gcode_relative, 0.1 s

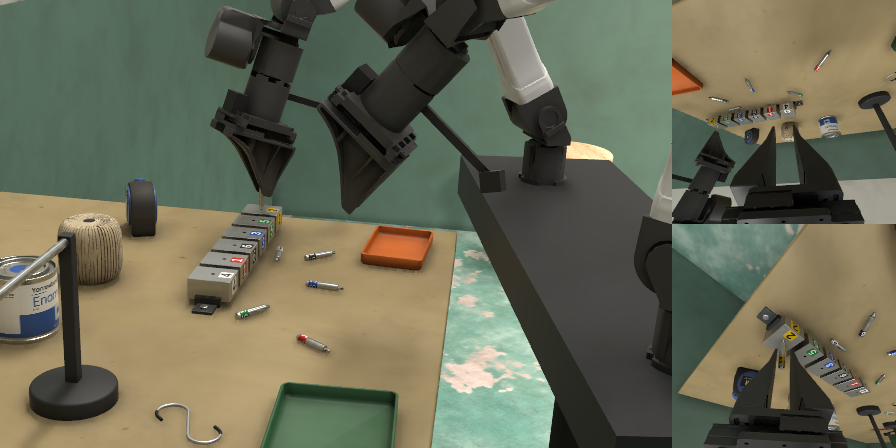R 466 -199 64, 29 15 -95, -46 89 0, 18. L 359 98 141, 59 -22 -78, 35 94 0, 23. Camera 419 1121 461, -4 -95 -32, -100 2 4

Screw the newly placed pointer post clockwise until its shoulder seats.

T1 G91 G1 X0.7 Y-0.6 Z-0.8 A-0.9 B0.7 C11.5 S17.9
